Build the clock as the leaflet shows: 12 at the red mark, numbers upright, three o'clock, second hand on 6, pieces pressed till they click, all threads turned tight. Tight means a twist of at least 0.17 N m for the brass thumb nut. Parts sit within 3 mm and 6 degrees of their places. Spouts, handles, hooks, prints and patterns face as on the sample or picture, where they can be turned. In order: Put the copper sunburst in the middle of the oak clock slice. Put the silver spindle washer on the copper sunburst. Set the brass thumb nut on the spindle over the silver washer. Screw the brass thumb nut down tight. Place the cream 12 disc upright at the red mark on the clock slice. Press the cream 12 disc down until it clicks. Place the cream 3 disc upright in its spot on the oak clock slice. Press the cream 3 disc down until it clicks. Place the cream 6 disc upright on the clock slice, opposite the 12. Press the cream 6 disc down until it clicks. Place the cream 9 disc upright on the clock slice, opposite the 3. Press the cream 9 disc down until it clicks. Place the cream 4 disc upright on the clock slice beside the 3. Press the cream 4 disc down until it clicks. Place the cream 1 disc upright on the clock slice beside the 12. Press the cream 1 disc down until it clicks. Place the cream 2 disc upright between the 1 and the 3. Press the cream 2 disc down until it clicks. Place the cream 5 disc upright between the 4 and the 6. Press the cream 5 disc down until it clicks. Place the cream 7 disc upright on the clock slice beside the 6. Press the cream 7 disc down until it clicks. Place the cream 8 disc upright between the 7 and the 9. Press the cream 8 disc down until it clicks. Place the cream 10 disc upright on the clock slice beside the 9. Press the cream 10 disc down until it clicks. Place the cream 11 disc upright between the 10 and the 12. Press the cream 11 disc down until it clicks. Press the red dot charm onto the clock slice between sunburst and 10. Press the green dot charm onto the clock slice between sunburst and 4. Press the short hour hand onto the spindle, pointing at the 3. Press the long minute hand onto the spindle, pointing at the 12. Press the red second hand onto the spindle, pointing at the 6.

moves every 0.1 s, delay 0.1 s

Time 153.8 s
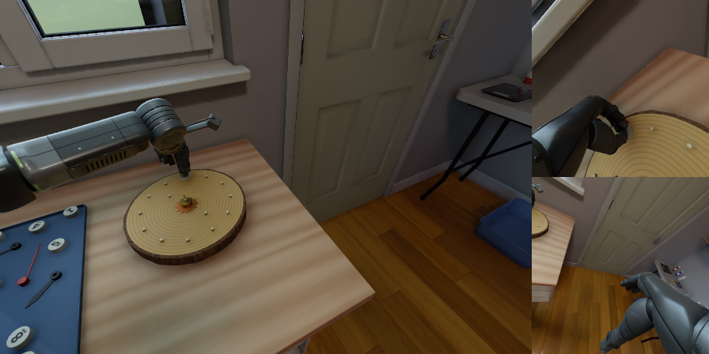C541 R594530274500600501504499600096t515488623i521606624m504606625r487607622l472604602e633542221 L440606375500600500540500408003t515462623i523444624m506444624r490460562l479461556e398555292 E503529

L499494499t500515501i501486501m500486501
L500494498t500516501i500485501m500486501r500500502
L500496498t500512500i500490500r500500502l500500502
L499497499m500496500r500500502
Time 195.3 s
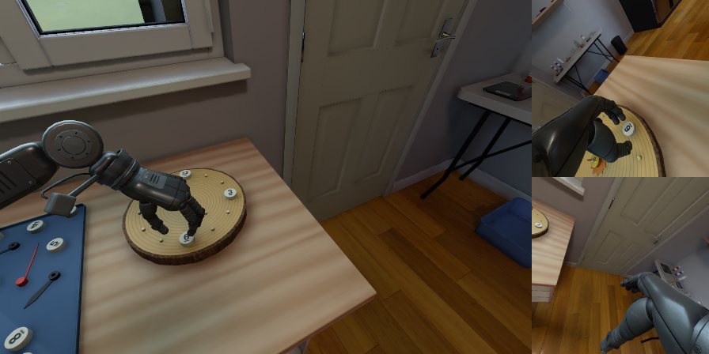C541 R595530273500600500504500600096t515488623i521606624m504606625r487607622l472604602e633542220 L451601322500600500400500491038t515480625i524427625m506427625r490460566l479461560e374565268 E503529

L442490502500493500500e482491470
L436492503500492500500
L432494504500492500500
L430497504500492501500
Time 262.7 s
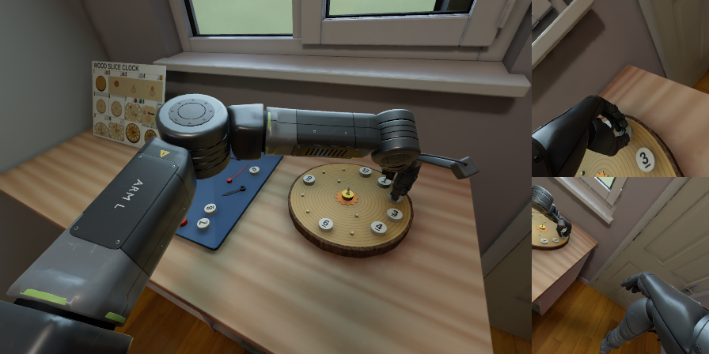C540 R605530228500600501547499588096t515488623i521606624m504606625r487607622l472604602e618542164 L563607349502600501433502426009t515467624i523443624m506443624r490460566l478461560e467547325 E529530

Lt500498500i501496502m501496502
hold
Li501496502
L497509500t500498500i501495502
L497504500m500496502e502496499
L498499500t500504500i501489502m500490502e502495499
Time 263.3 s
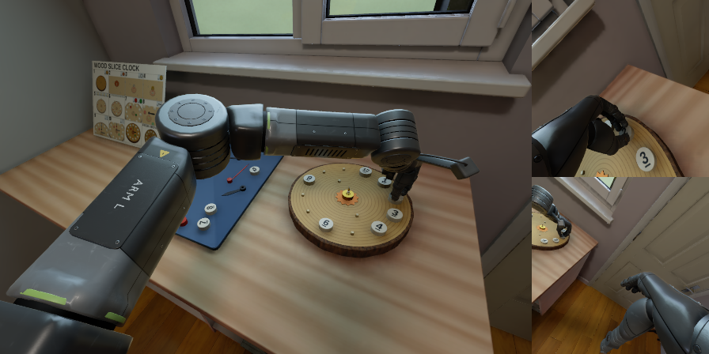C540 R605530228500600501547499588096t515488623i521606624m504606625r487607622l472604602e618542164 L563607349502600501433502426009t515466625i524442625m507442625r490460566l478461560e467547325 E529530

L498496500t500512500i501481501m500483501
L498495500t500514500i501477500m500479500
L498494500i499491499
Li499501499m500498499
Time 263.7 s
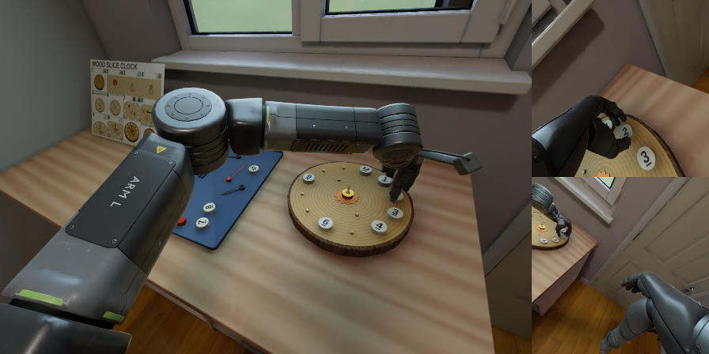C541 R605530228500600500547500589096t515488623i521606624m504606625r487607622l472604602e617542163 L562605348500600500433500426034t515475625i525425626m507426626r490460566l478461560e466545324 E529530

L499497499m500505500
L499498499m500506500
hold
Li500501500m500502500
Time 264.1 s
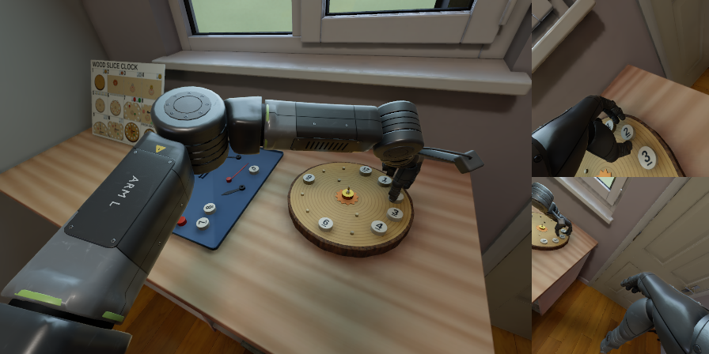C540 R605530228500600501547499589096t515488623i521606624m504606625r487607622l472604602e618542163 L562604348500600500433500426039t515480625i524426625m507425626r490460566l478461560e466544324 E529530

hold
hold
hold
L499499500
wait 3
L498497500
L497495500
L492489503
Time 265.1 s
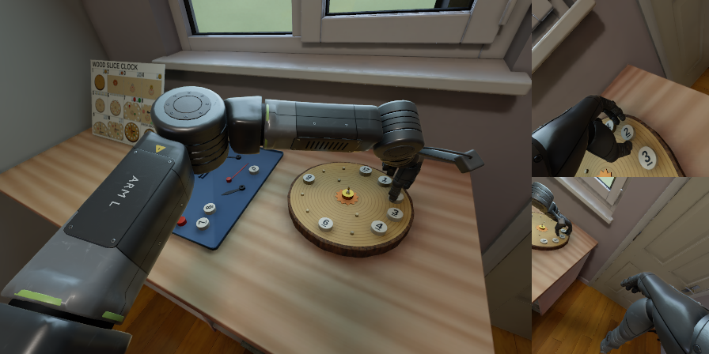C540 R605530228500600501547500589096t515488623i521606624m504606625r487607622l472604602e618542163 L562604348500600500433500426038t515480625i524427625m506427625r490460566l478461560e466544324 E529530

L485484507500499500500
L472481514500498500500
L459482520500498500500e466491505
L447485526500497500500e453491504
